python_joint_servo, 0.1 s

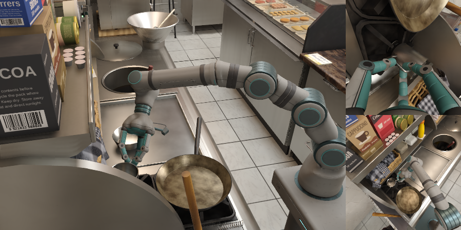R joints 26 36 15 52 53 83 -102, 702 -138 1026, 33 72 -61, 25 56 79, 13, tips 0 -33 179, 6 4 177, -7 4 177. Camera 756 765 1840, -18 -81 -57, -98 22 0
arm.servo_j([0.462, 0.633, 0.265, 0.907, 0.918, 1.453, -1.780])
arm.gripper.move(0.013)
arm.move_thumb(0.000, -0.033, 0.179)
arm.move_index(0.006, 0.004, 0.177)
arm.move_middle(-0.007, 0.004, 0.177)

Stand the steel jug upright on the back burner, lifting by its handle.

arm.servo_j([0.451, 0.647, 0.268, 0.900, 0.927, 1.438, -1.782])
arm.gripper.move(0.009)
arm.move_index(-0.005, 0.001, 0.171)
arm.move_middle(0.004, 0.001, 0.170)
